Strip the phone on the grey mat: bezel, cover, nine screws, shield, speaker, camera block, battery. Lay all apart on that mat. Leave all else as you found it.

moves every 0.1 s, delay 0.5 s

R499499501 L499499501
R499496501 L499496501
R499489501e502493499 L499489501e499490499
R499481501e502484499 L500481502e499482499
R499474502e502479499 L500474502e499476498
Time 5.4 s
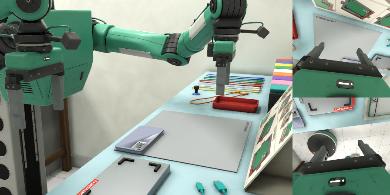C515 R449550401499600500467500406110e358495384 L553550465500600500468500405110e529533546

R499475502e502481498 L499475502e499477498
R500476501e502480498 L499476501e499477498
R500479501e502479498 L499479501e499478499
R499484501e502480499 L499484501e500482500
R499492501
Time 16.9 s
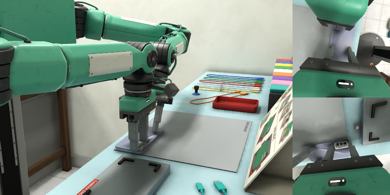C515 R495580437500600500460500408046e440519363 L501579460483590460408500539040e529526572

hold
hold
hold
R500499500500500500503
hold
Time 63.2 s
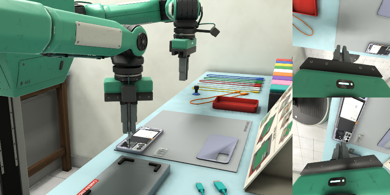C515 R489571434500600500598500519008e436501360 L531552506500600500461500408008e523497598

R499506499499439500500e500502499
R499506499500439500500e500504500
R499506498500438501500e500503500
R499506499500438500500e501504501
R499506499500439500500e501505501
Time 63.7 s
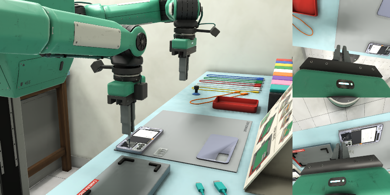C515 R489571434500600500539500592008e435501360 L531552506500600500461500408008e523497598

R500506499500439500500e500505499
R500506499500439501500e502505501
R500506500500439501500e502504501
R500506500500438500500e501504500
R499506500500438500500e500504499
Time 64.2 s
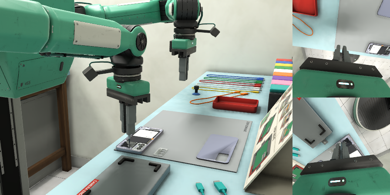C515 R489571433500600499428501570008e435501360 L531552506500600500461500408008e523498598

R499506500500439500500e500504499
R499506501500439500500e502503502
R499506501499439501500
R499506501499439501500
R499506501500438501500
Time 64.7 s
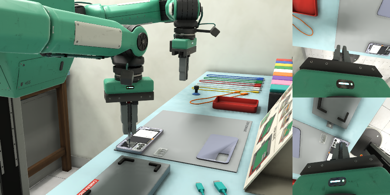C515 R490571433500600500405500469008e435501360 L531552506500600500461500408008e523497598

R498506501500438500500e501504500
R498506501500439500500e501502500
R498506501500443500500e501502500
R498506500500463501500
R498506500500485501500
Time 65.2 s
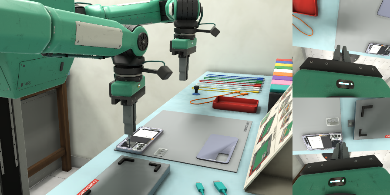C515 R490571434500600500483500402008e436501360 L531552506499600500461500408008e523498598

hold
R498506500500499500500
hold
R499501500
R499496500500504501500
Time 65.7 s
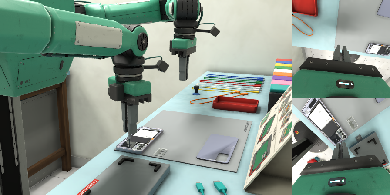C515 R490571434500600500564500423008e436501360 L531552506500600500461500408008e523497598

R499495500500524500500
R499495500500546500500
R499497499500558500500e500496501
R499498499500560500500
R499498499500560500500
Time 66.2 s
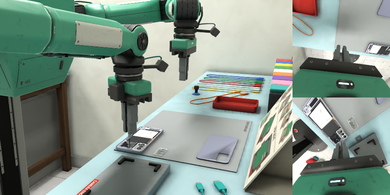C515 R490570434500600500565500424008e436501360 L531552506499600500461500408008e523497598

R499497499501561500500
R499498499501561500500e500499500
R498499500500561500500
R498499500500560500500
R498499500500560500500e500499500
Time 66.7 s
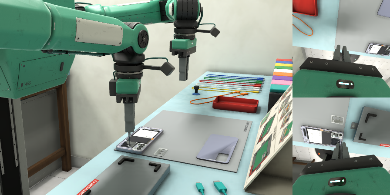C515 R490569434500600500484500401008e436500360 L531552506499600500461500408008e523498598

R498499500500561499500
R498499501500561499500e501496502
R498499501500561500500
R498498501500560500500
R498499501500560500500
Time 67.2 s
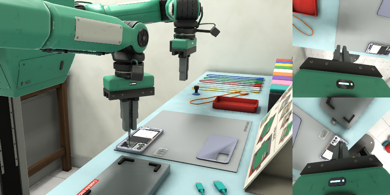C515 R490568433500600500405500468008e435499360 L531552506499600500461500408008e523497598

R498500501500561500500e501499500
R499500501501561500500
R499499501500560499500e501496501
R499500501500560500500
R499499502500561500500
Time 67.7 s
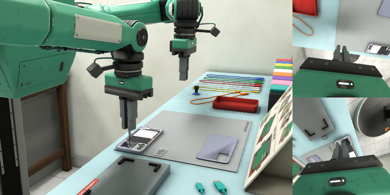C515 R489568434500600500428500569008e435498360 L531552506499600500461500408008e523498598

R500499502500561500500e503498502
R500499501500561500500
R500499501500561500500
R500499501500561500500e501498500
R500499500500560500500
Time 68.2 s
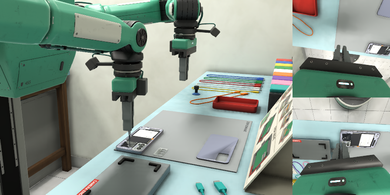C515 R489568434500600500528500596008e435497361 L531552506499600500461500408008e523497598

R500499500500556500500e501496501
R499500500500536500500
R499499500500515500500
hold
hold
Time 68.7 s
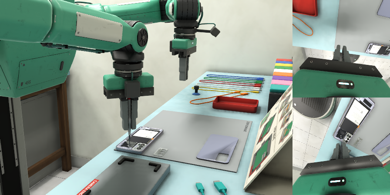C515 R489568435500600500595500530008e436496361 L531552506499600500461500408008e523497598

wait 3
R500502500
R500505500
R499506500
R499505500
R499505499
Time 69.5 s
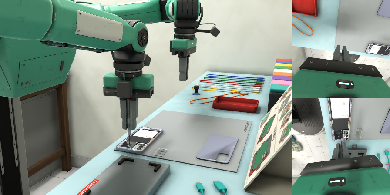C515 R490568435500600500597500476008e436495361 L531552506499600500461500408008e523497598

R499505499500496499500
R498506499500476499500
R498506499500454500500e501503501
R498506499500442501500e501504500
R498506499499439500500e501504500
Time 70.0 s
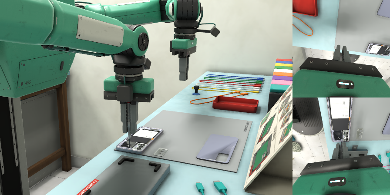C515 R490571434499600500597501477008e436496361 L531552506500600500461500408008e523497598

R498506499499439500500e501506499
R498506499500439500500e501505500
R499506499500439500500e500505499
R499506499500438500500e499504498
R499506499500438500500e500505499
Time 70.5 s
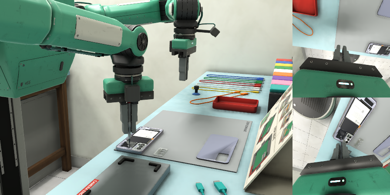C515 R489571434499600500592500540008e436496361 L531552506500600500461500408008e523498598

R499506499500438500500e499505498
R499506499500439500500e499505498
R500506499500439500500e500505499
R500506499500439500500e500505499
R500506499500438500500e500505499
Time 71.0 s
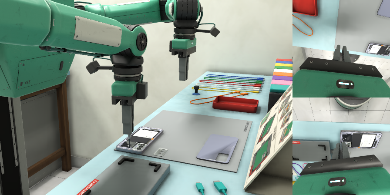C515 R489571434500600500519500598008e436497361 L531552506500600500461500408008e523497598

R500506500500438500500e501505500
R500506500500439500500e501505500
R500506500500439500500e501505500
R500506500500439500500e502505501
R500506501500439500500e503505502
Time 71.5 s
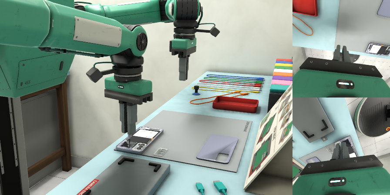C515 R489571433500600500415500553008e435497361 L531552506500600500461500408008e523497598

R500506501500438500500e503504502
R499506501500438500500
R499506501500439500500
R499506501499439500500
R499506501499439500500e504503503
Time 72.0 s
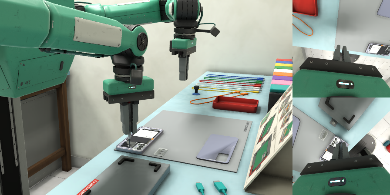C515 R490571433500600500409500459008e435498360 L531552506500600500461500408008e523497598

R498506501499438500500e503501502
R498506501500442500500
R498506500500463500500
R499506500500485501500
hold
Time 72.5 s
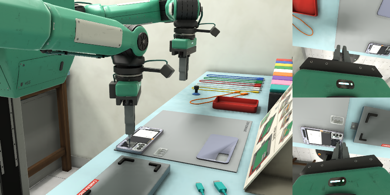C515 R490571434501600500493500400008e436499360 L531552506500600500461500408008e523497598

hold
R499500500
R499495500500504500500
R499495500500524499500
R499495500500545499500e500495501
